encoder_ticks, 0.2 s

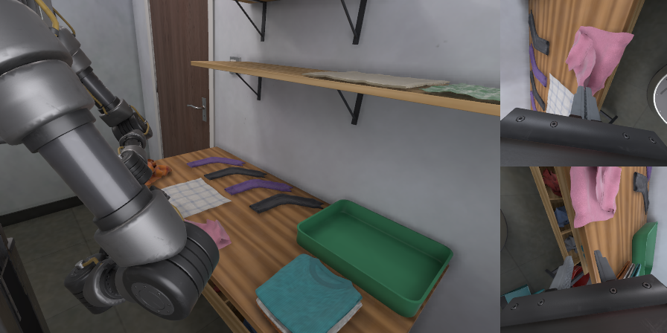R joints 31 22 -134 99 83 -59 -49, 329 -135 32, 70 15 -70, 69 14 71, 40. L joints 34 8 -103 103 -33 -107 55, 333 34 88, 69 14 -71, -70 -15 -70, 2. Torso joints 935. Base. Camera 183 -663 585, 47 78 -41, 87 -49 5
2405,2298,527,3179,2998,1375,1489,40,2438,2144,871,3217,1671,826,2679,2,935,0,0,2048

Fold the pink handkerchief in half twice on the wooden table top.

2345,2281,586,3130,2999,1426,1451,40,2432,2168,886,3246,1671,821,2662,0,934,0,0,2048
